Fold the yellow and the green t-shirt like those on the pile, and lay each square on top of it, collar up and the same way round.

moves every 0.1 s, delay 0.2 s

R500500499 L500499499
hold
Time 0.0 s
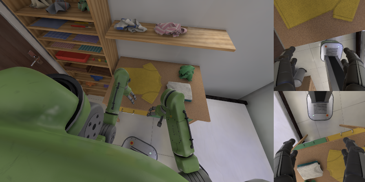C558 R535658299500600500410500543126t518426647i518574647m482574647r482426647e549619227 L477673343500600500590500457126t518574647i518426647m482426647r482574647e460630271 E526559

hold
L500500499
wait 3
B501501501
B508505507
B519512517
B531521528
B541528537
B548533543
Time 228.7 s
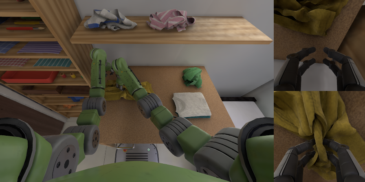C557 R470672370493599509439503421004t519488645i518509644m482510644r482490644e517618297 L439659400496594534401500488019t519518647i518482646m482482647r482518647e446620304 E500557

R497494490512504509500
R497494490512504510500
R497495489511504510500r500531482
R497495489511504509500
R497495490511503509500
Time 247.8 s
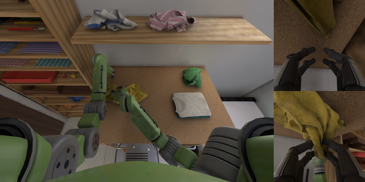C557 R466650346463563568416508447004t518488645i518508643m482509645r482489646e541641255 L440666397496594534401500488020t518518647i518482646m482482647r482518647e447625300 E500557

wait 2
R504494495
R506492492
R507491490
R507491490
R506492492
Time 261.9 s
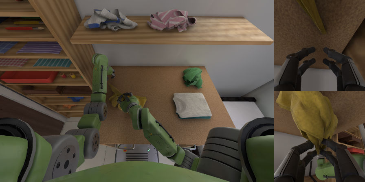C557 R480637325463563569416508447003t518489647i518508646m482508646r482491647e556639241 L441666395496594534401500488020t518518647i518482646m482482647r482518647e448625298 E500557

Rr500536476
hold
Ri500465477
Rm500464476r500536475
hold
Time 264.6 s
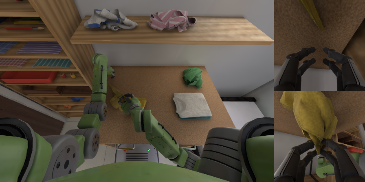C557 R482636323463563568416508447002t518490647i518509647m482508647r482491648e558639240 L441665394496594535401500488020t518518647i518482646m482482647r482518647e448627295 E500557

R501501497 L500485473505503500500
R501503499 L500487474504504500500
R501501499 L500489474503503500500t500502500i500499500m500499500r500501500
L498491474501502501500
R503496496 L498493474499501500500t500503500i500498500m500498500r500503500
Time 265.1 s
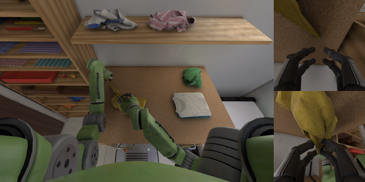C557 R480640327463562569416508447002t518491647i518509647m482508647r482491647e556640242 L439658381498590543400500495021t518518647i518481646m482482647r482518647e447633283 E500557

L498494474498501500500m500498500r500502500
L498494474t500502500i500497500m500497500r500503500
L498493473499501500500
L498493473499501500500t500502500i500497500m500497500r500503500
L498494473498501500500t500502500e500503485
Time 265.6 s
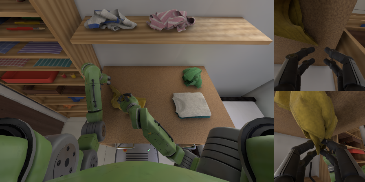C557 R479640327463562569416508447002t518491647i518509647m482508647r482491647e556640243 L437655369498590543400500496027t518521647i518479646m482479647r482521647e447635273 E500557

L498494473t500503500i500497500m500497500r500503500e500503486
L498493474499501500500e500501485
L498493474499501500500t500503500i500497500m500497500r500503500e501501485
L498494473498501500500
L498494473t500503500i500497500m500497500r500503500
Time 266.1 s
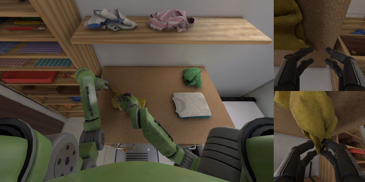C557 R479640327463562569416508447002t518491647i518509647m482508647r482491647e556640243 L436653356499591541400500498034t518525647i518475647m482475647r482525647e447636264 E500557

L498493473499501500500
L497494473498501500500t500504500i500496500m500496500r500504500
L493496473496501500500
L490496473495500500500t500504500i500496500m500496500r500504500
L490496473495500500500i500497500m500497500
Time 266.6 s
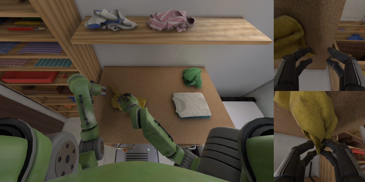C557 R479640327463562569416508447002t518491647i518509647m482508647r482491647e556640243 L433650343500592538400500500043t518530647i518471647m482471647r482529647e448635255 E500557

L490496473494500501500t500504500i500496500m500496500r500504500
L490496473494500501500i500496500m500496500r500504500
L492497478496500500500
L497498488498500500500
Re501498499 Le499503503
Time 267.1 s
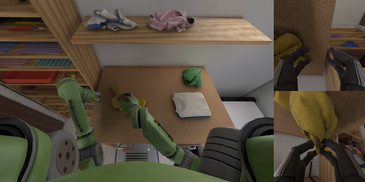C557 R479640327463562569416508447002t518491647i518509647m482508647r482491647e556640243 L427649329500595530400500500053t518535647i518466647m482466647r482534647e450631249 E500557

L498498491498500500500t500503500i500497500m500497500r500503500
L494497482496500500500
L494497482
L498498489
hold
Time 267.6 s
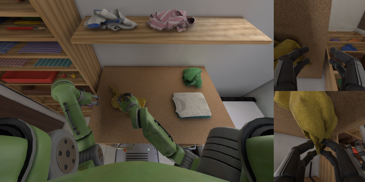C557 R479640327463562569416508447002t518491647i518509647m482508647r482491647e556639243 L425648323500597525400500500059t518537647i518463647m482463647r482537647e451629247 E500557

hold
hold
hold
hold
R504493494e502496499 L502496498e499496501
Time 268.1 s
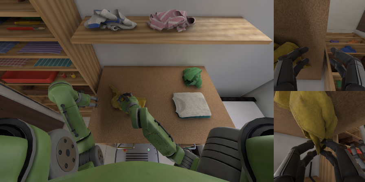C557 R479640327463562569416508447002t518491647i518509647m482508647r482492647e556639243 L424648322500597525400500500060t518538647i518462647m482462647r482538647e451629247 E500557

R504488495e502491499 L502490498e499491501
R504480495e501484499 L501483498e499485502
R504473495e500480500 L501477498e499479502
R502499497e501497499 L502498497e500499500
Re500509500 Le500510501
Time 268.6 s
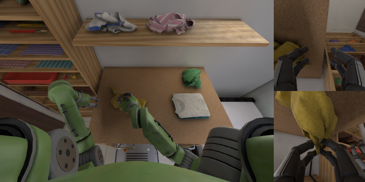C557 R479640327463563569416508447002t518490647i518509647m482508647r482492647e556639243 L424648322500597525400500500060t518538647i518462647m482462647r482538647e451629247 E500557

hold
hold
hold
R503495495
hold
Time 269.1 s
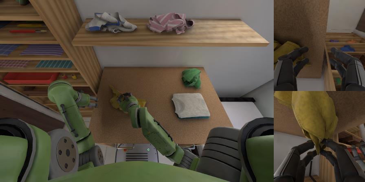C557 R479641328463563569415508447002t518491647i518509647m482508647r482492647e555640243 L424648322500597525400500500060t518538647i518462647m482462647r482538647e451629247 E500557

hold
hold
hold
hold
hold
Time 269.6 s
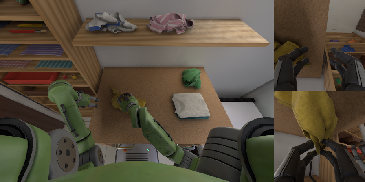C557 R479641328463562569415508447002t518491647i518509647m482508647r482492647e555640243 L424648322500597525400500500060t518538647i518462647m482462647r482538647e451629247 E500557

hold
hold
hold
hold
hold
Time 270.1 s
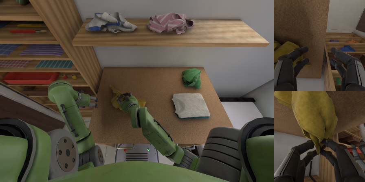C557 R479641328463562569415508447002t518491647i518509647m482508647r482492647e555640243 L424648322500597525400500500060t518538647i518462647m482462647r482538647e451629247 E500557

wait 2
R500492500498500499500
R496489506495499498500
R494487509494499497500
R493488510494499497500 L501499499
R493489510495499497500
R494490509495499497500
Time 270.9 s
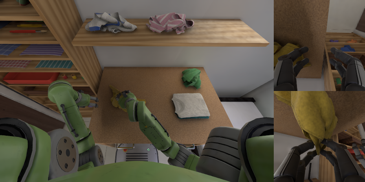C557 R476639332465568564416507446002t518491647i518509647m482508647r482492647e546638251 L424648322500597525400500500060t518538647i518462647m482462647r482538647e450629247 E500557

R497492505
hold
hold
hold
hold
